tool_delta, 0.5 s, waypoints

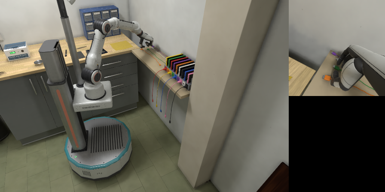R 11 803 1831, -2 99 15, 90 -5 44, 14, tips 24 42 155, 24 92 157, 9 61 105, -14 57 93, -30 55 84. Base. Camera 1728, -1 61 79, 100 1 0

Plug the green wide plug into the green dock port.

R492512501500500501501t500499500i501500500m500500500r500500500l500500501 B500500500
